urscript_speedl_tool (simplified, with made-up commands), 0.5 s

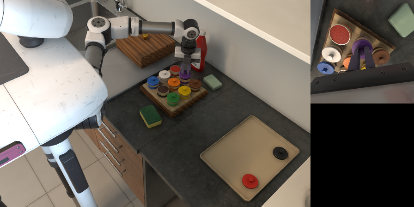R 148 857 965, 0 100 0, 99 0 -11, 13. Base. Camera 951, 1 75 67, 100 -1 0

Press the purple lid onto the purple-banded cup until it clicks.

speedl(in_tool([0.000, 0.001, 0.034, -0.01, 0.00, 0.00]), a=5)
rq_move(255)
set_base([0.000, 0.000, 0.000])
